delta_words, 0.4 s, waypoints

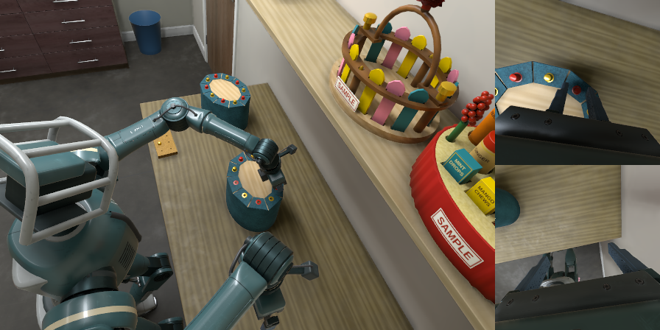R 66 667 182, 0 100 0, 33 0 -94, 110. L 171 892 619, 32 94 12, 33 0 -94, 34. Base. Camera 1080, 6 79 61, 100 -7 0

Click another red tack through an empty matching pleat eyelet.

R right 0 L down 8 tipaway 0 B500501500
